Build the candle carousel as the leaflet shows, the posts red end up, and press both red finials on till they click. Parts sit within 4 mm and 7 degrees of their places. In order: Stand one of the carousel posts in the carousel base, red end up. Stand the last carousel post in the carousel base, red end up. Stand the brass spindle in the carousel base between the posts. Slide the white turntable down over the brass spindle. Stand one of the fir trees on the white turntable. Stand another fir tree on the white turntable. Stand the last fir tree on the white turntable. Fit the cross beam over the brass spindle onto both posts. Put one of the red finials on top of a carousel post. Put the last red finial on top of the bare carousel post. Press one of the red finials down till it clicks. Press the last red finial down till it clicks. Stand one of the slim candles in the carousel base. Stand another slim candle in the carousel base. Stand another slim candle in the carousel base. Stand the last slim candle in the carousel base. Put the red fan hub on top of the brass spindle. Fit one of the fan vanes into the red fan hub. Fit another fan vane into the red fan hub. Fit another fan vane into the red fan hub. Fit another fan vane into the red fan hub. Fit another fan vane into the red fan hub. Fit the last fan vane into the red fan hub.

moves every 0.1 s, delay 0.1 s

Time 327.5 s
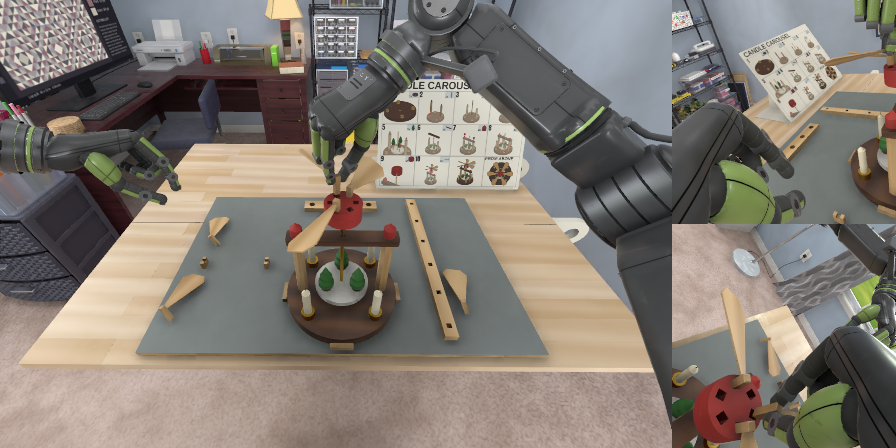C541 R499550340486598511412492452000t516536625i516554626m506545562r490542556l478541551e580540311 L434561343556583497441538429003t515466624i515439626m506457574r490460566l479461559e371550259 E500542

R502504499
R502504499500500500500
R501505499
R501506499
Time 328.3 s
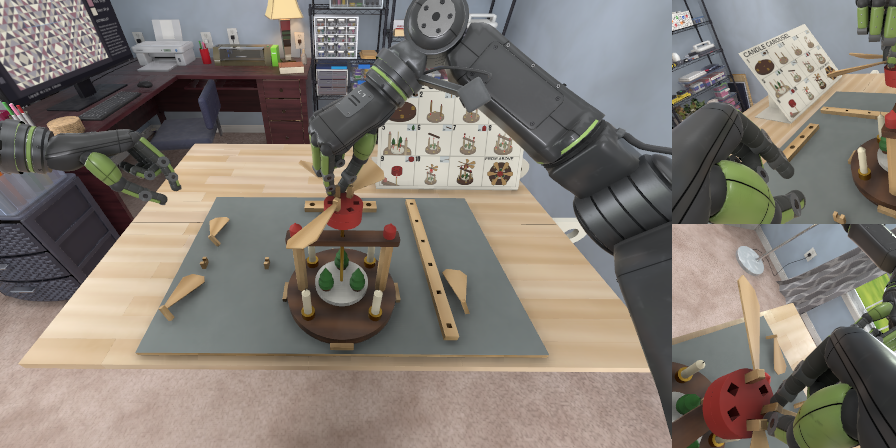C541 R499555339486598511413493452000t516536625i516553626m506545562r490542556l478541551e581543311 L435561343556583497441538429003t515466624i515439626m506457574r490460566l479461559e371550259 E500542

Rt502514495i502488495r500501500
Rt501510497i501492497
R501500499t501508498i501494498m500500501
Ri501493498m500500502r500500501l500500501
hold
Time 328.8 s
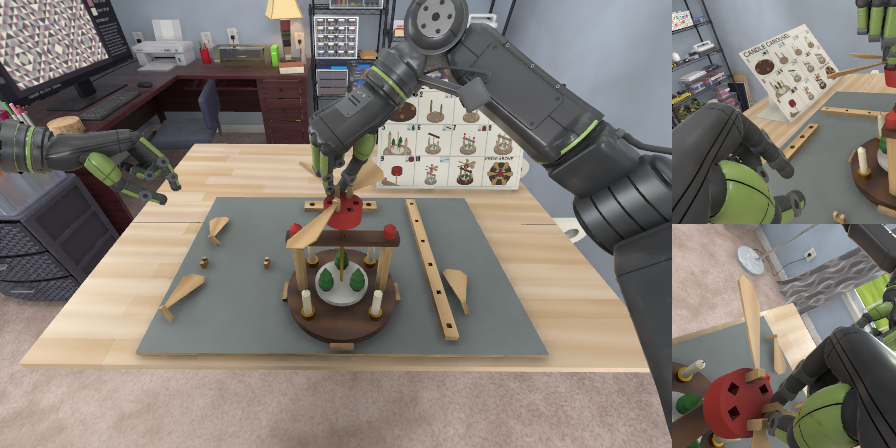C541 R499555340486598511413493452000t515536625i516555626m506545563r490543556l478541551e581543311 L435561343556583497441538429003t515466624i515439626m506457574r490460566l479461559e371550259 E500542

Rl501500501
hold
R502500499t501506498i501494498
R502500500t500502499i500498499l499500500
R503500500t500499500i500501500
Rt500497500i499503500
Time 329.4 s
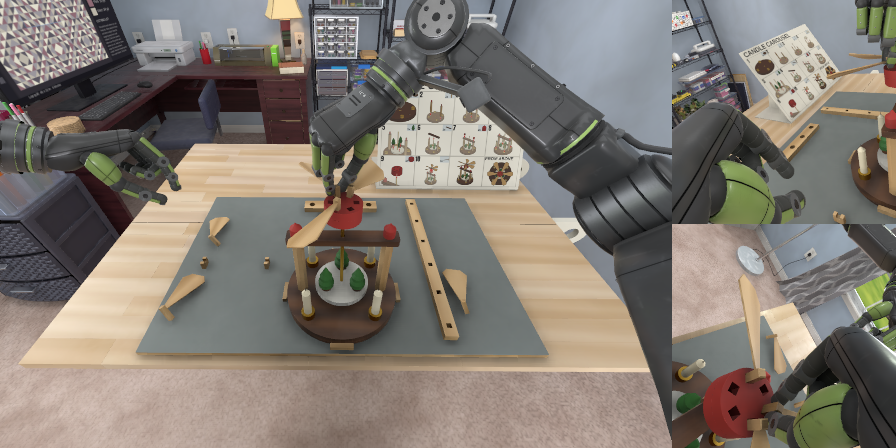C541 R500555340486598511413493452000t515536624i516555626m506545564r490542557l478541552e581543311 L434561343556583497441538429003t515466624i515439626m506457574r490460566l479461559e371550259 E500542

Rt500495500i499505500
Rt500495500i499507499m500500502r500498503l501500501
Ri499504500m500499506r500498504l501498505
Rt500499500i500502500m500499505r500497504l501499504
